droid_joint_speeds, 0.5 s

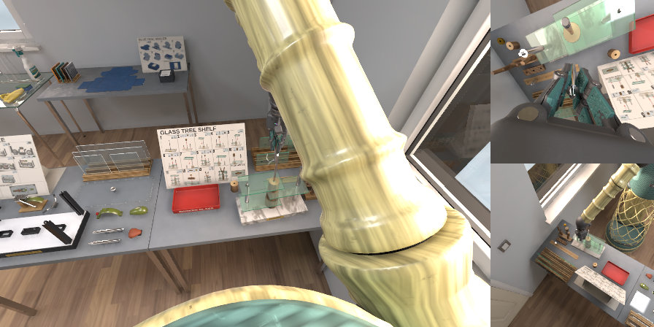R joints 131 -7 -27 105 39 -38 2, 710 -413 316, -1 -3 -100, 75 66 -3, 13. Torso joints 809. Base. Head -23 45. Camera 126 -32 893, 65 -27 -71, -38 -92 0

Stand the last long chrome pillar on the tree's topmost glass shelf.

[0.21, -0.18, 0.29, 0.22, -0.05, 0.07, 0.13, 1.00, 0.002, 0.000, 0.000, 0.000, 0.00, 0.00]
